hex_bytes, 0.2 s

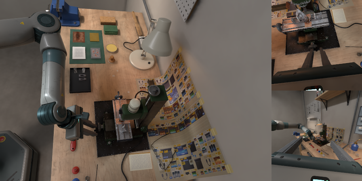R -269 479 -281, 43 7 90, 88 18 -44, 128. L -45 781 243, 49 87 9, 17 0 -99, 28. Camera 1698, 17 84 52, 98 -19 0

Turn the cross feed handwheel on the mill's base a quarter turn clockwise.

8008008008008008000008037F580B800800800ECF
